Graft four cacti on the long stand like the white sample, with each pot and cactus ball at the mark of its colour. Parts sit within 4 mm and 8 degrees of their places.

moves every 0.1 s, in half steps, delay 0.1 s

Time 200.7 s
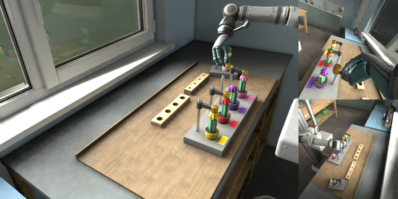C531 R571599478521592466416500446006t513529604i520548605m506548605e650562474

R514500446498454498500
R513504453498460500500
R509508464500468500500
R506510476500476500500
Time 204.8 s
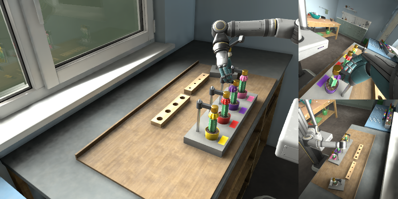C531 R575612466535590475448496415012t513526604i520551605m506551605e644570477

R512434489t500494500i500507500m500508500
R528416478t500489500i500512500m500511500
R553414459t500484500i500516500m500516500
R576424442t500482500i500518500m500518500e581462476
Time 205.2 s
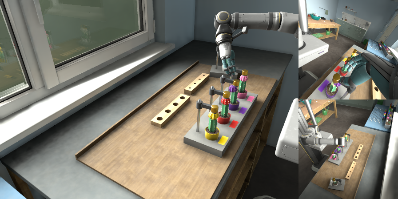C531 R577601464534591475448496415031t512517605i520561605m506561606e645566475

R587444434t500483500i500517500m500517500e594472471
R587460434i500511500e592482469
R572478443
R553492459
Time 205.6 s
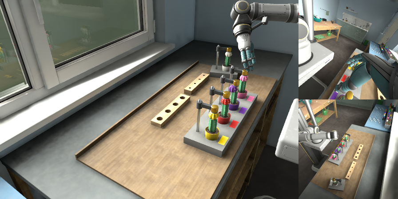C531 R591591454534591475448496415068t512499605i520580605m506579606e660560471

R530500476
hold
hold
R500500500
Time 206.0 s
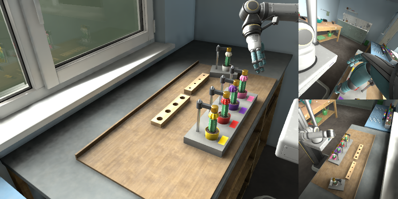C531 R596591449534590475448496415070t512498605i520580605m506580606e667559468

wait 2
R491494508503500504500t500505500i500495500m500495500
R482490514505502507500t500511500i500489500m500489500
R469494527511504514500t500511500i500489500m500489500
R456502535514504520500t500511500i500489500m500488500
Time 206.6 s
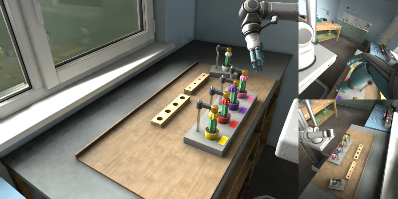C531 R595590451532592476448496415056t512504605i520573605m506573606e667559468

R447510543519506523500t500510500i500490500m500495500
R440516549519506525500t500508500i500495500m500494500
R440524549522508526500t500503500i500496500m500496500
R442530548522508526500t500499500i500499500m500499500
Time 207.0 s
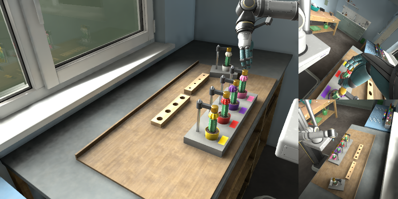C531 R586592458519597485445498416036t512515605i520563606m506565606e664559469

R449538543522506526500t501505499i500496499m500497499
R456540535519506523500t500502500i500499500m500499500
R470538524516504519500t500505499i500497500m500496499
R482532514513504514500t500499500i500501500m499500500
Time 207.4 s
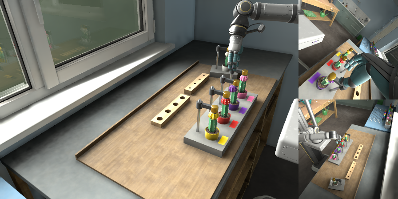C531 R577598465505600495443499418031t513518604i520561605m506562605e662561471

R493520505t500499500
Rm500501500
hold
hold
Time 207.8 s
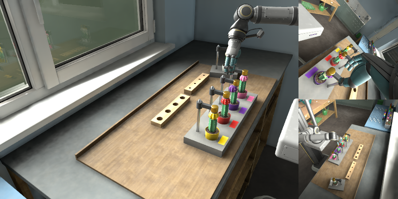C531 R575602466500600500442500419031t513517604i520561605m505562605e663562471

R500500500
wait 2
R498516502500496500500t500503500i500498500m500498500
R498532502500492500500t500505500i500496500m500495500
R498546502500490500500i500496500e495528513
R500548502500492500500t500504500i500496500m500495500
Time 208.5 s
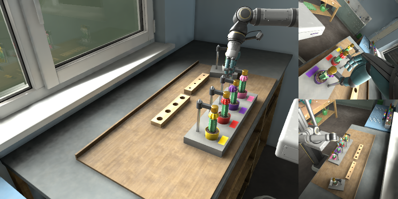C531 R575605466500600500444500417025t513520604i520559605m505559605e663563471

R500540502500494500500t500504500i500496500m500495500
R500530502i500496500
Rt500504499i500498500m500498499
R500508500t500501500i500499500m500499500
